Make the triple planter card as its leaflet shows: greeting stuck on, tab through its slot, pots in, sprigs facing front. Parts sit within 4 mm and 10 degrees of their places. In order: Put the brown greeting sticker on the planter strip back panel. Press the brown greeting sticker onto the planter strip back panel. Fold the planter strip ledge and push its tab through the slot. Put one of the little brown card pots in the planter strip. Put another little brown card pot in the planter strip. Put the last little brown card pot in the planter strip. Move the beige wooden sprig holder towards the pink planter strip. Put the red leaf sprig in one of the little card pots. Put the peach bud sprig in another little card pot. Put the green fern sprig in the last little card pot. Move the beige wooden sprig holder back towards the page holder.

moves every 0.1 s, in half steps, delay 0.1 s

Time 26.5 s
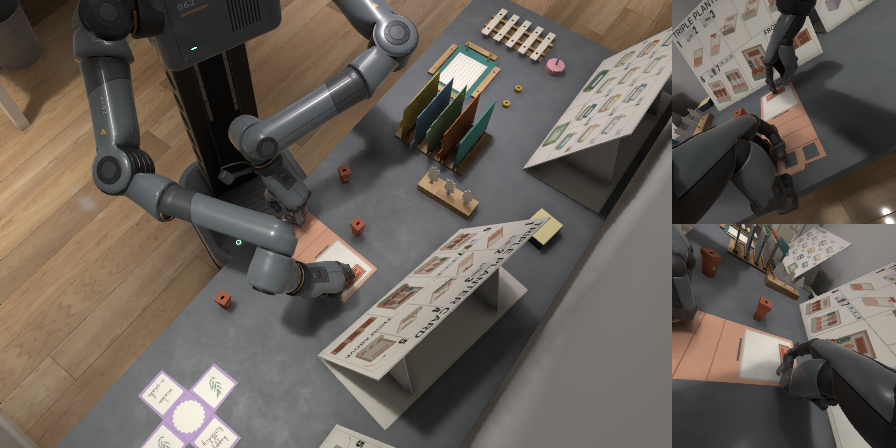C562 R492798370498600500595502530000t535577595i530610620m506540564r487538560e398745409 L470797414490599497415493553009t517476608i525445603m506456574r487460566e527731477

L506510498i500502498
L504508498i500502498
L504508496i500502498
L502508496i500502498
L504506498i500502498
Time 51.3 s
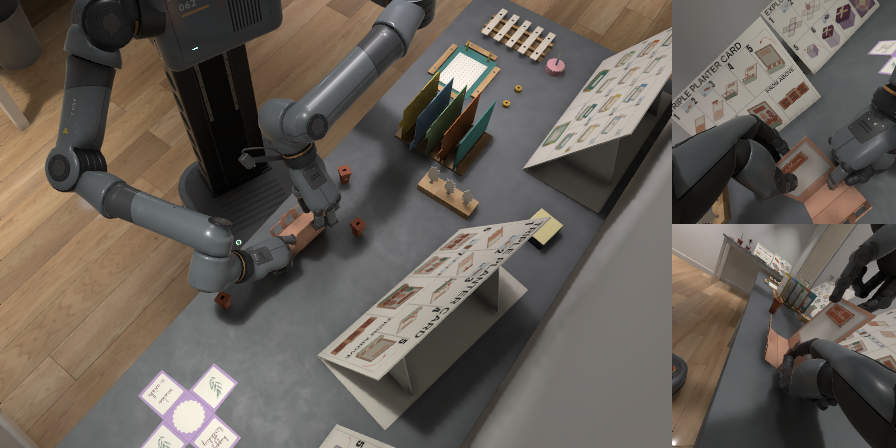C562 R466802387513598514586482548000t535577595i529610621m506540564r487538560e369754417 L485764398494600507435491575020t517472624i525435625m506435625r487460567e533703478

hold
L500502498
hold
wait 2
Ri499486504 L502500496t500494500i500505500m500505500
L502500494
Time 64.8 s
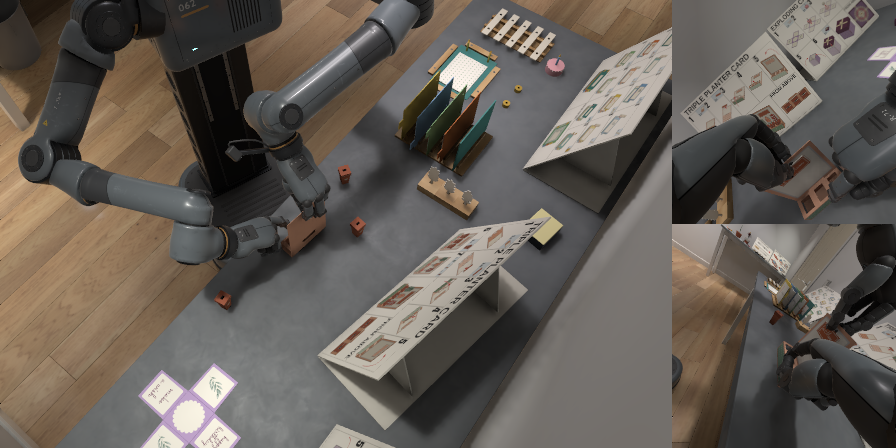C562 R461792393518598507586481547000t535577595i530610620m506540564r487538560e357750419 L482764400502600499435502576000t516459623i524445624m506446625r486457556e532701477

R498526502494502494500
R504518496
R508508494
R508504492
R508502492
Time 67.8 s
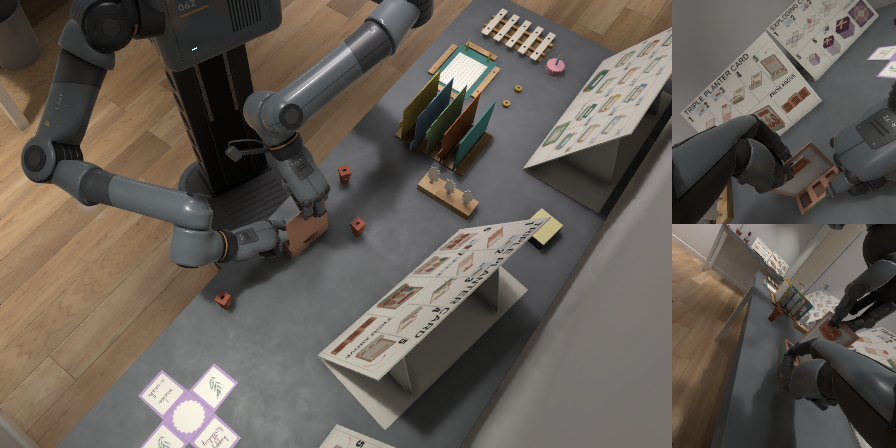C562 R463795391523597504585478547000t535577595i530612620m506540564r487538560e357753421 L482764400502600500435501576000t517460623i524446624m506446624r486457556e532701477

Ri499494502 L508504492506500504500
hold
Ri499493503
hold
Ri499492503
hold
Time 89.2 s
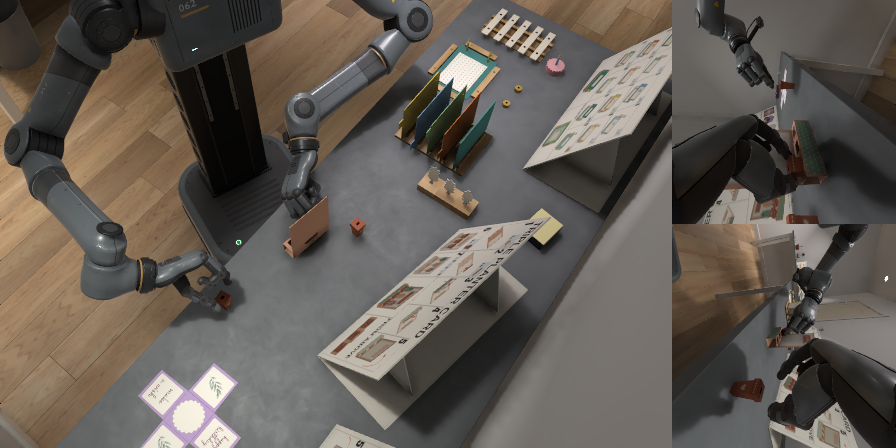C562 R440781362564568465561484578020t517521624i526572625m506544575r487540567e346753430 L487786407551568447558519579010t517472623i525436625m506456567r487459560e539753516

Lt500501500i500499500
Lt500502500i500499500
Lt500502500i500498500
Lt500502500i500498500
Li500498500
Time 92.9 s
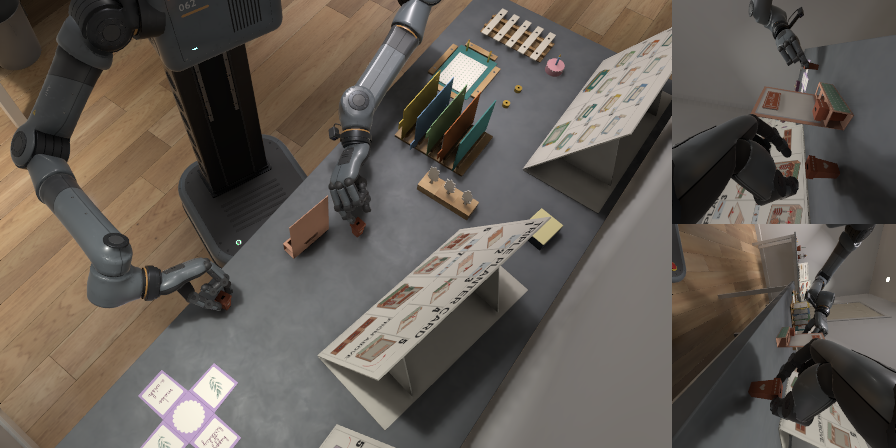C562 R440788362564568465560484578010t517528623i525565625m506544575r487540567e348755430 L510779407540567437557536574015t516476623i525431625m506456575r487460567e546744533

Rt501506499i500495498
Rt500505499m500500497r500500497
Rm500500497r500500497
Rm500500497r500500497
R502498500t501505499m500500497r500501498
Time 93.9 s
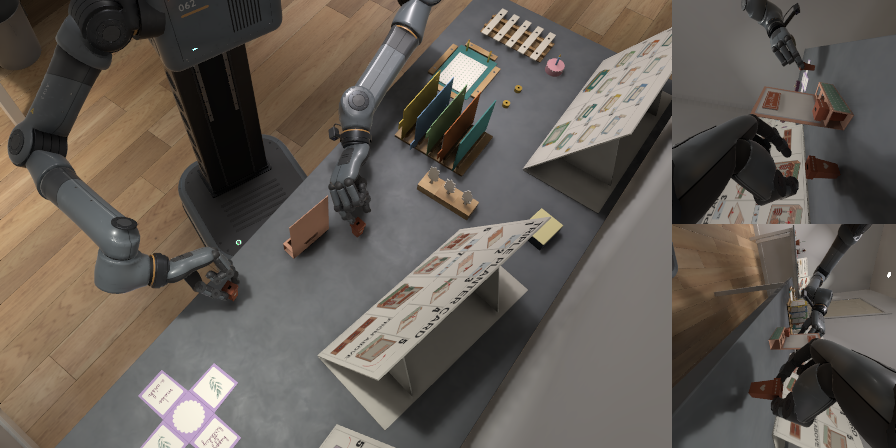C562 R446784367562569463563484576009t516529623i525565624m506544568r487541561e346755432 L510779407540567437557536574015t516476623i525431625m506456575r487460567e546744533

R573482573500520498500e488504516
R575482577500520498500e496508512
R573484575500520500500e508516508
R569484569500520500500e522528510
R561484561500518498500e534540517
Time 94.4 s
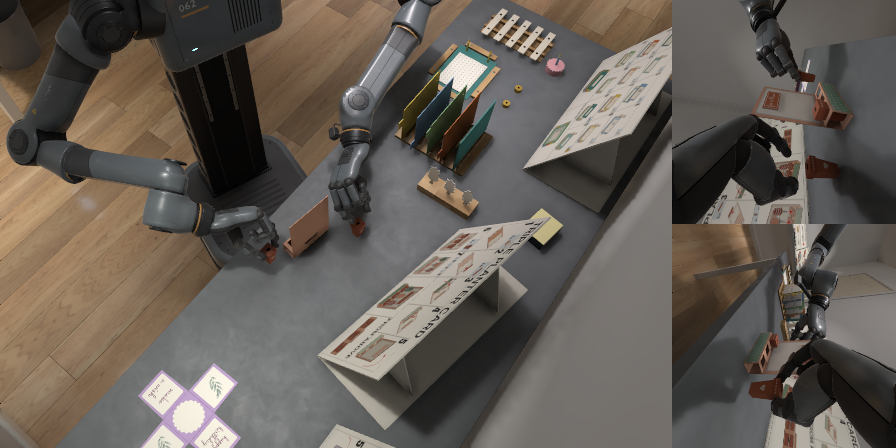C562 R465780387554569452576484563009t516529623i525565624m506544568r487541561e344757435 L510779407540567437557536574015t516476623i525431625m506456575r487460567e546744533

R545490545500514498500e532538519
R530498529
R514500514
hold
R500500500500500498500
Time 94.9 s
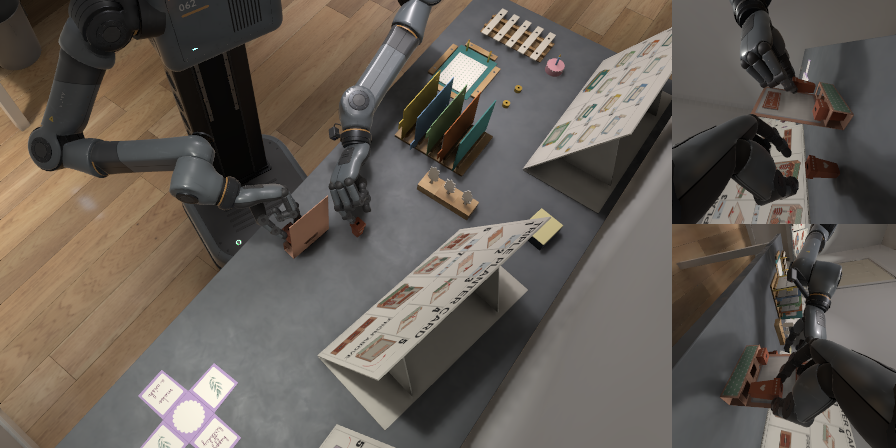C562 R474778396551569448581484557009t516529623i525565624m506544568r487541561e351765438 L510779407540567437557536574015t516476623i525431625m506456575r487460567e546744533

hold
hold
R504508496502500498500
R508514492504500494500
R506518494
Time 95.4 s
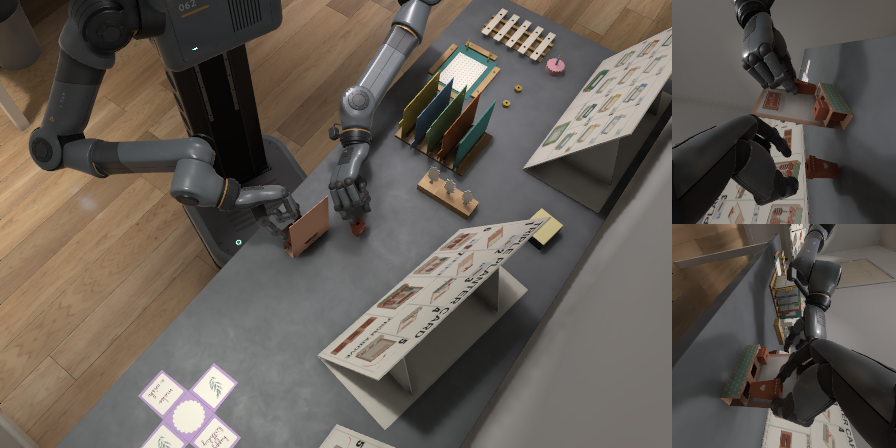C562 R475779395552568448580482556009t516529623i525565624m506544568r487541561e351765438 L510779407540567437557536574015t516476623i525431625m506456575r487460567e546744533

R502520498t502505499m500500499r500501499
R500522500
R500524500
R500526500
R500524500
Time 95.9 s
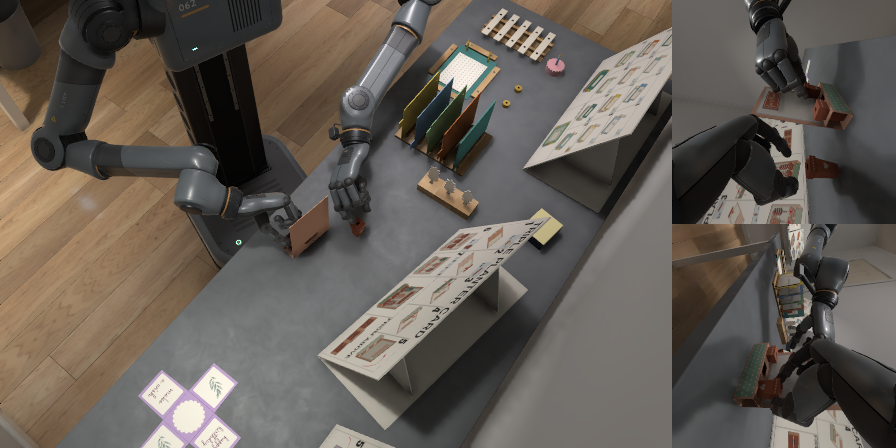C562 R476785395553568449580480556009t517529623i525565624m506544567r487542560e351766440 L510779407540567437557536574015t516476623i525431625m506456575r487460567e546744533

R500514500
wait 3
R500500500
Rt501503500i500498500
Rt501500500i500499500
Rt500499500i500501500
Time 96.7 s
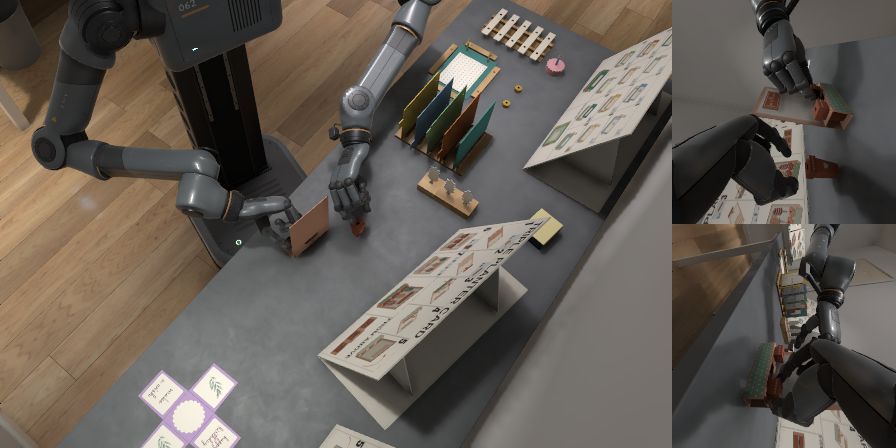C562 R476788395553568449580480556009t517528623i525565624m506544567r487542560e351766440 L510779407540567437557536574015t516476623i525431625m506456575r487460567e546744533

Rt500498500i500501500
Ri500502500
hold
Rt500498500m500500501r500500501
Rm500500504r500499504
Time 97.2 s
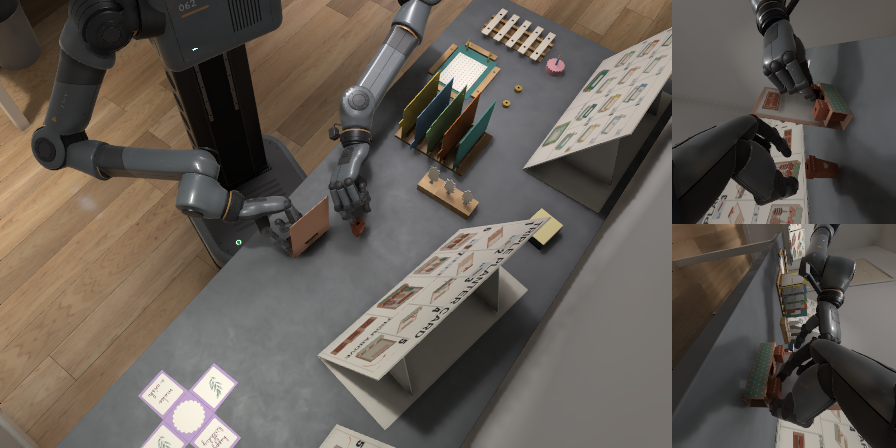C562 R476788395553568449580480556012t517527624i525567625m506544567r487542560e351766440 L510779407540567437557536574015t516476623i525431625m506456575r487460567e546744533

Ri500501500m500500506r500499505
Rr500499505
Rm500500504
Rt500499500
Rr500500501
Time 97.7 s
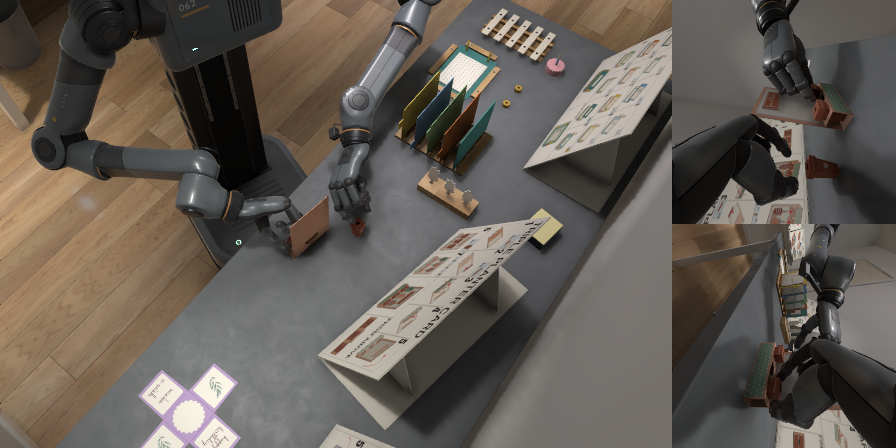C562 R476788395553568449580480556014t517525624i525568625m506544574r487541566e351766440 L510779407540567437557536574015t516476623i525431625m506456575r487460567e546744533

R498490502 L498504500500504498500t500502500i500499500
R494472506 L498508496504508494500
R476464510 L498512494506510492500i500499500
R450470507500498500500e454476513 L496514492508512490500
R430478495e440462515 L496516494508512492500
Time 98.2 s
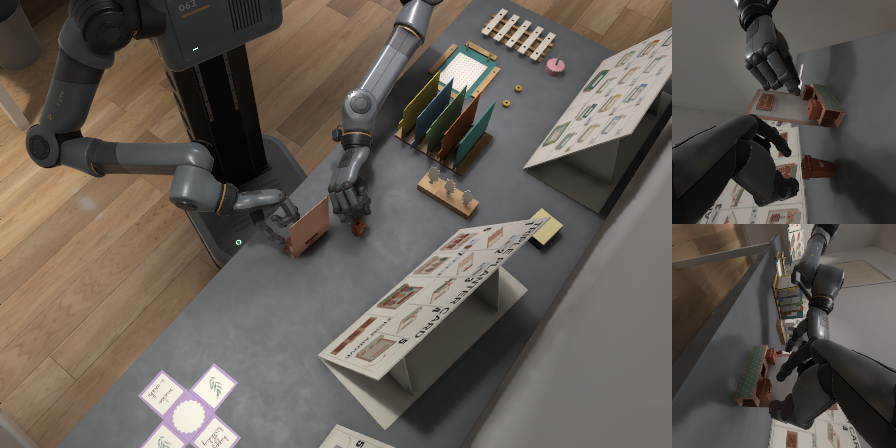C562 R472782396553568449580480556015t517524624i525568625m506544575r487541566e349765440 L509781406539567437563531571018t516477623i526430625m506456575r487460567e547743532

R424490475 L498516496504508494500
R435498465 L500520500
R453502469 L500522500
R470500479 L500518500
R486500490
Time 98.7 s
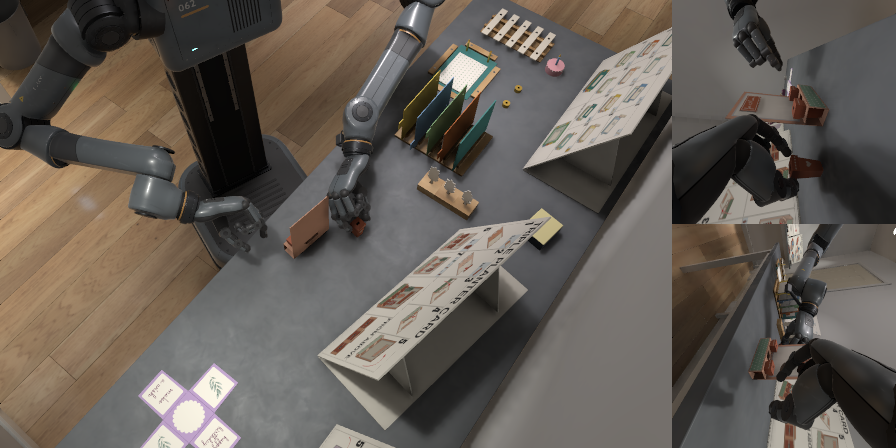C562 R455780389553567449580480557015t517524624i525568625m506544575r487541566e335754443 L509787405538567437567526569018t516477623i526430625m506456575r487460567e547742529

hold
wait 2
Lt501495500i500505500
hold
Lt500495500i499505500
Lt500496500i500505500
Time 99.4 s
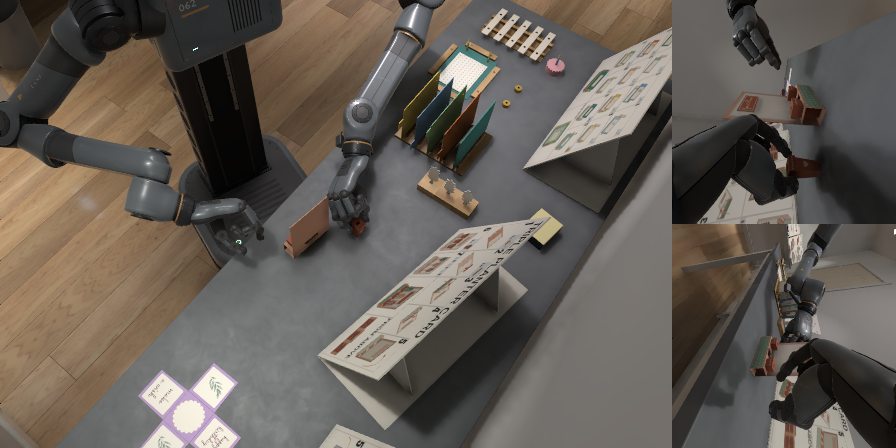C562 R454780389553568449580480557015t517524624i525568625m506544575r487541566e334753443 L509787405538567437567527569013t517474623i525434625m506456575r487460567e547743530

Lt500501500i500501500
Lt501497499i500504499m500500498r500500499
Lt501495499i500505498m500500497r500500497
Lt501493499i500506499
Lm500500497r500500497
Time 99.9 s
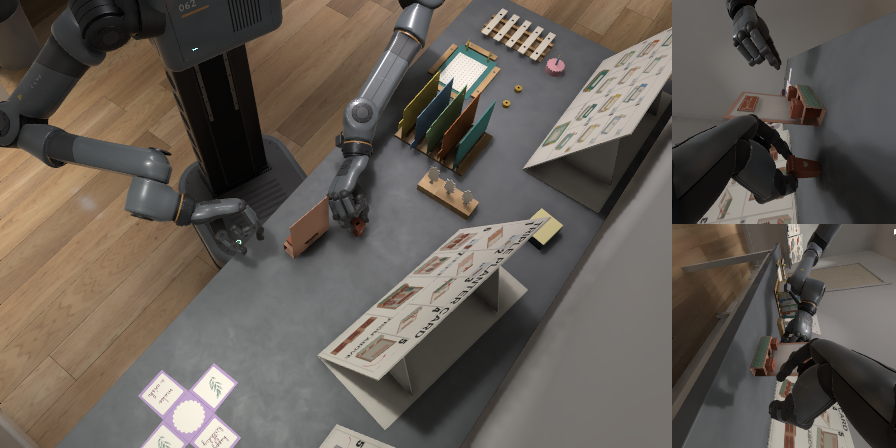C562 R454780389553568449580480557015t517524624i525568625m506544575r487541566e334753443 L509787405538567437567527569010t517473623i525436625m506456573r487460566e547743530

Lm500500497r500500497
Lm500500497r500500497
L504492504t501495499m500500497
L508476510i500505498m500500497r500499498
L506460522
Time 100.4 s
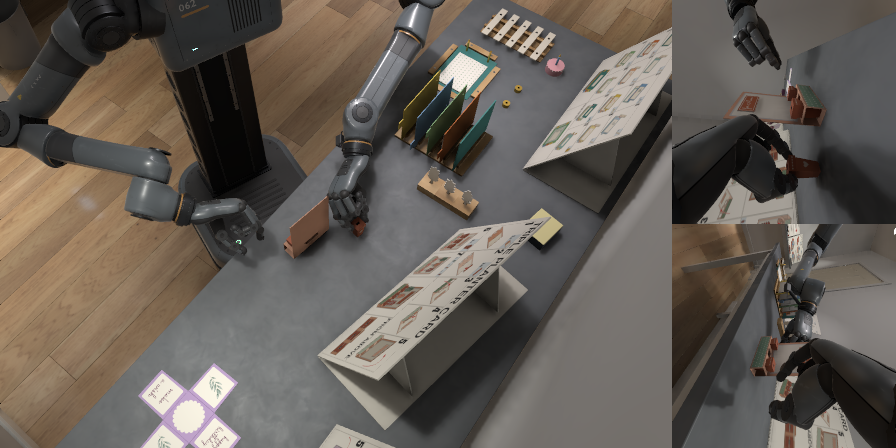C562 R454780389553568449580480557015t517524624i525568625m506544575r487541566e334753443 L509786405538567437567527569010t517472624i525436625m506456569r487460561e547743530

L497448534
L473450548e516454524
L443460561
L423472553
L411478534
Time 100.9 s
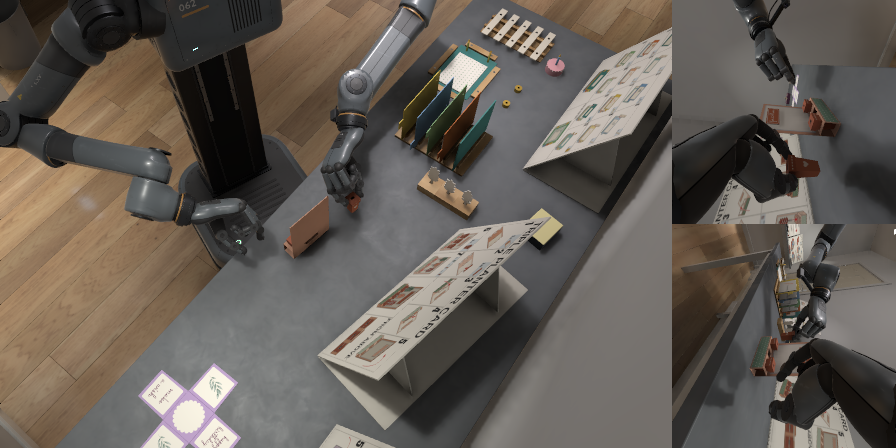C562 R454780389553568449580480557015t517524624i525568625m506544575r487541566e334753443 L504775416538567437567527569010t517472624i525436625m506456567r487459560e551733536

R500500500 L414486497500498500500
L423496451500496500500
L437504429500496500500e468544393
L451510433e470528411
L473516448500498500500
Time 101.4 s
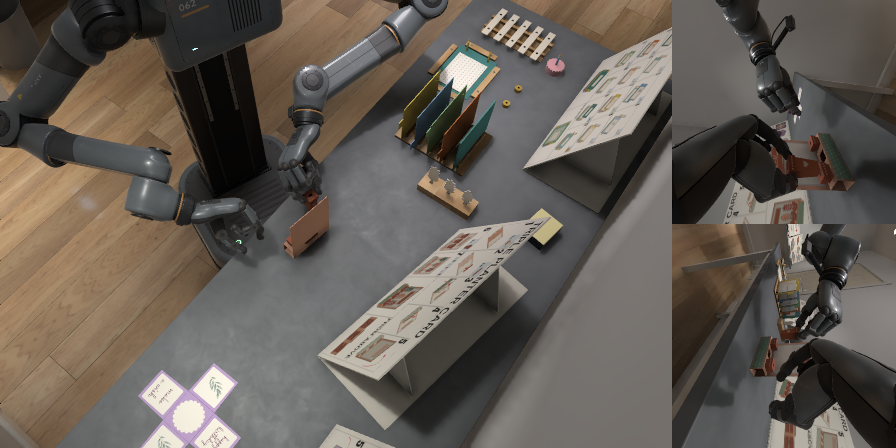C562 R454780389553568449580480556015t517524624i525568625m506544575r487541566e334753443 L483772411540567438566527570010t517472624i525436625m506456567r487459560e546743519

L495522464
L506522480
L506512492
hold
hold
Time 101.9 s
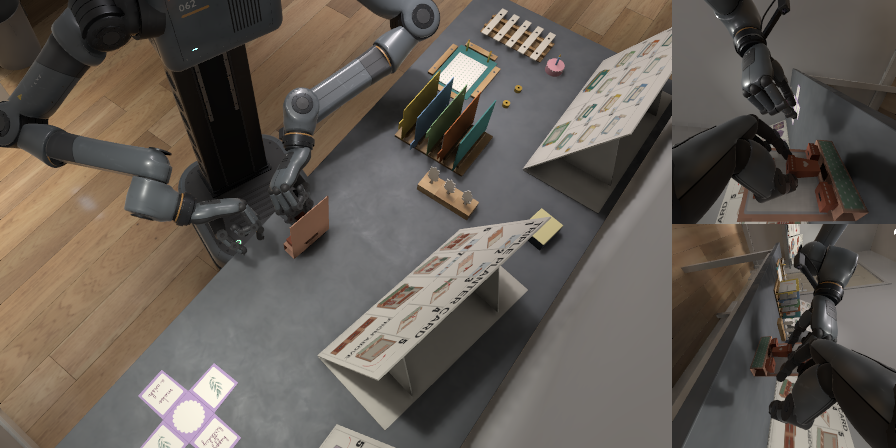C562 R454780389553568449580480557015t517524624i525568625m506544575r487541566e334753443 L480777403540567438565526571010t517472624i525436625m506456567r487459560e542747511

hold
hold
L504506496498496502500
L508514492498492502500
L506518494
L502520498
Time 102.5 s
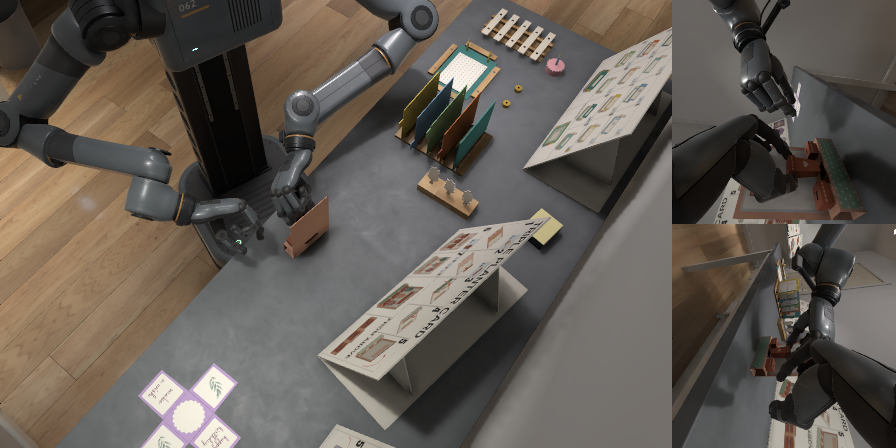C562 R454780389553568449580480557015t517524624i525568625m506544575r487541566e334753443 L481778402542567439563528573010t517472624i525436625m506456567r487459560e541748511

L500522500
L500522500
L500514500
hold
hold
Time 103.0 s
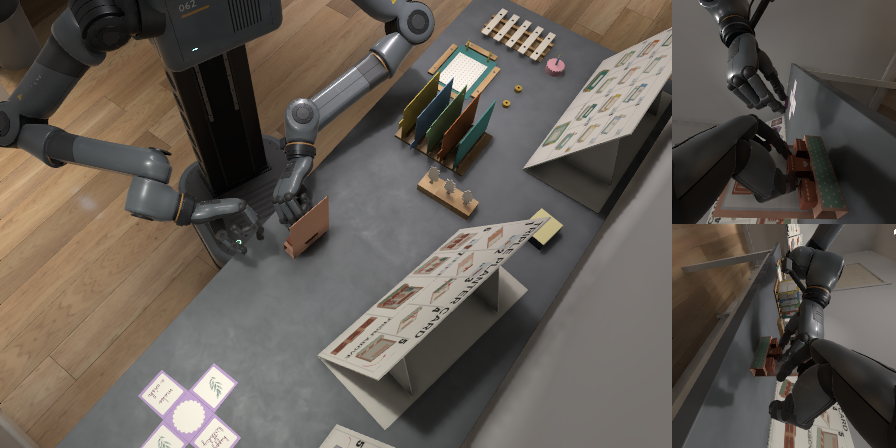C562 R454780389553568449580480557015t517524624i525568625m506544575r487541566e334753443 L481783401542567439562528573010t517472624i525436625m506456567r487459560e539751512

hold
Lt501497499i500502499
Lt499500500i500501500
Lt500501500i500499500
Lt500502500i500498500
Lt500502500i500498500
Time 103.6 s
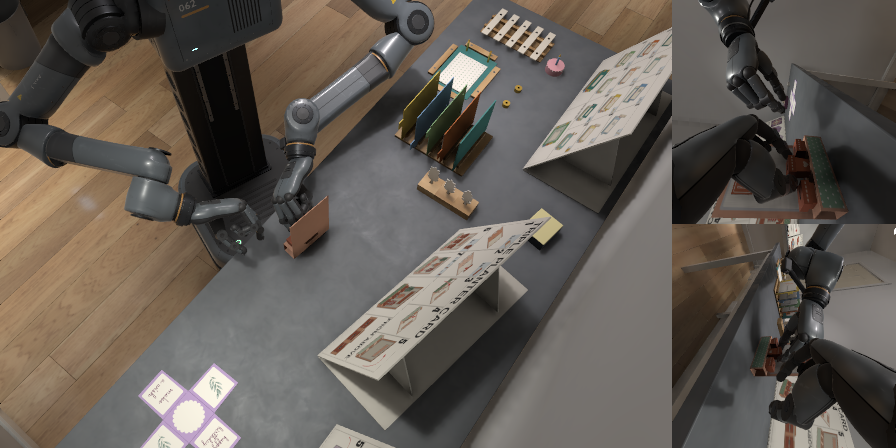C562 R454780389553568449580480557015t517524624i525568625m506544575r487541566e334753443 L481783401542567439562528573012t516474624i525435625m506456567r487459560e539751512

Lt500503500i500497500
hold
hold
Lt501501500
Lt501501500
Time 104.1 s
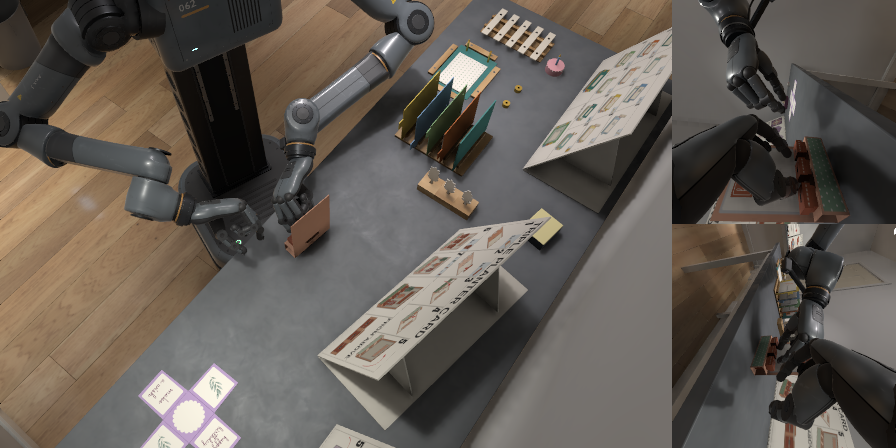C562 R454780389553568449580480557015t517524624i525568625m506544575r487541566e334753443 L481783401542567439562528573016t516476624i525432625m506456567r487459560e539751512

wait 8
Lt500501500
hold
hold
hold
hold
hold
